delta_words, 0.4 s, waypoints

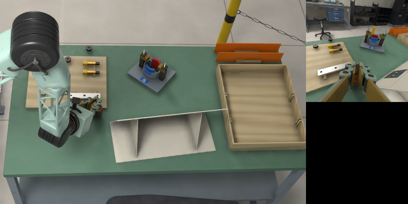R -61 1629 1056, 37 56 74, 90 -1 -44, 7. Base. Camera 1740, 9 83 55, 99 -10 0

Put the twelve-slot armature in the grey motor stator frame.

R up 34 near 1 close 7 B500500500
